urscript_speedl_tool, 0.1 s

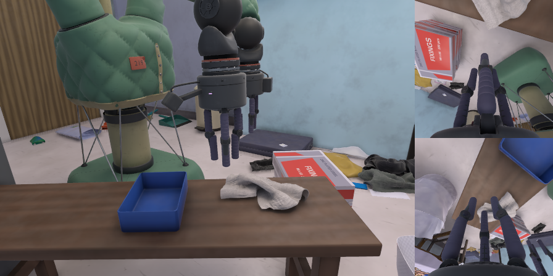R 23 189 440, 2 100 -5, -87 4 49, 31. L 105 216 700, 1 100 -1, -77 0 -64, 32. Camera 674, -2 33 94, 100 5 0

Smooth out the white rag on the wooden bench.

speedl(in_tool([-0.090, -0.107, 0.125, 0.28, 0.10, -1.57]), a=5) # right
rq_move(204) # right
speedl(in_tool([0.102, 0.073, 0.084, 0.00, 0.06, 0.15]), a=5) # left
rq_move(204) # left
